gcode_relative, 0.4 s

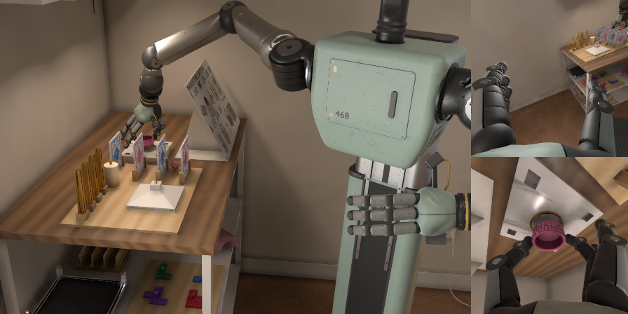R 67 -821 889, -10 -29 -95, 93 -36 2, 49, tips 0 -35 145, 23 78 145, 0 32 146, -23 78 145. L 442 142 1118, 34 -92 -17, -90 -27 -35, 126, tips 0 76 145, 23 -74 147, 0 -74 147, -23 -74 147. Base. Camera 1161 422 1536, -73 -56 -40, -62 79 2

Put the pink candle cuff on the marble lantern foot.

T1 G91 G1 X0.1 Y0.7 Z-2.0 A0.0 B0.0 C0.0 S34.4
